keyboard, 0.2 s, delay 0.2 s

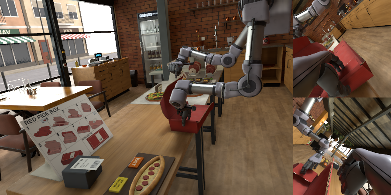R 162 268 1380, -29 79 -54, -39 -61 -69, 0, tips 21 44 80, 20 47 124, 5 43 74, -11 40 66, -27 37 59. L 169 477 1117, -6 98 20, -45 15 -88, 50, tips 15 -15 124, 23 -79 125, 5 -79 125, -11 -40 66, -27 -38 60. Base. Camera 1339, -3 27 96, 99 11 0

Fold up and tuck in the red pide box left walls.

R> d9 f1 s5
